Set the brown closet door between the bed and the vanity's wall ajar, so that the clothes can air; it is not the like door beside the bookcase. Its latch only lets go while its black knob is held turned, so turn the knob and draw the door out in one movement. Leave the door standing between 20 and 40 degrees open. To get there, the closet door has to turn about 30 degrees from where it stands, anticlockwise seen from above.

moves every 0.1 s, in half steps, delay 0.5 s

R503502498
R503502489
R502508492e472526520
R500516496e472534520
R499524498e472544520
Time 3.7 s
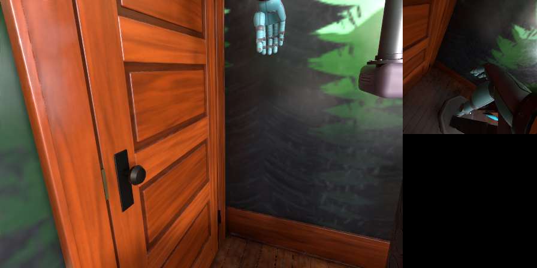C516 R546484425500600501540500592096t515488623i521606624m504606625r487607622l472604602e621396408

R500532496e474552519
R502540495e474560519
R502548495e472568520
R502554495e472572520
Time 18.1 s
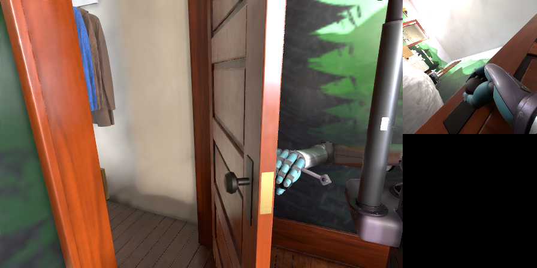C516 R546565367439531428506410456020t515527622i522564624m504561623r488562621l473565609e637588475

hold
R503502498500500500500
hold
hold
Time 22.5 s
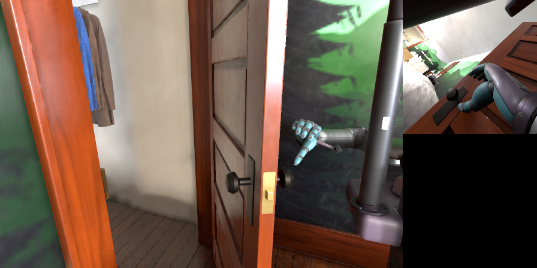C516 R568552394439532428504410457080t515499624i521594625m504595625r488595621l473595607e674574481

hold
hold
hold
hold
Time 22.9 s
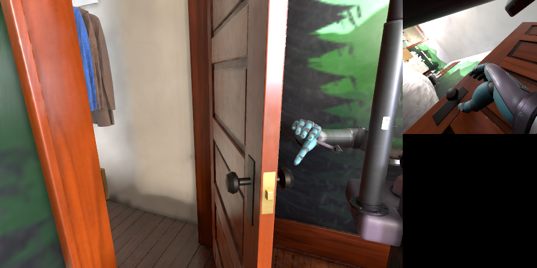C516 R568552394439532428504410457080t515499624i521594625m504595625r488595621l473595607e674574481

hold
hold
hold
hold
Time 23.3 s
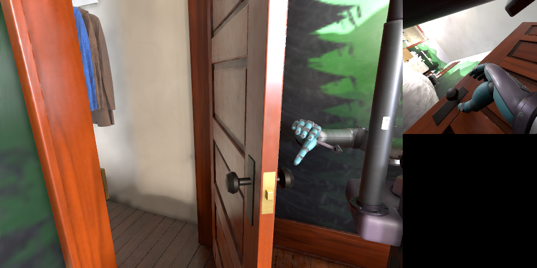C516 R568552394439532428504410457080t515499624i521594625m504595625r488595621l473595607e674574481

hold
hold
hold
hold
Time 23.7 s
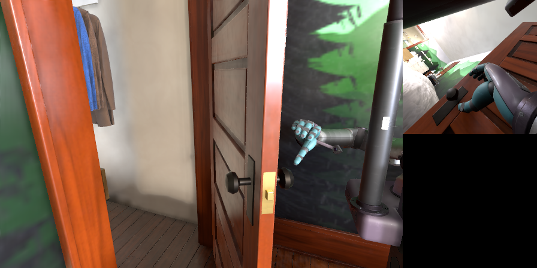C516 R568552394439532428504410457080t515499624i521594625m504595625r488595621l473595607e674574481

done
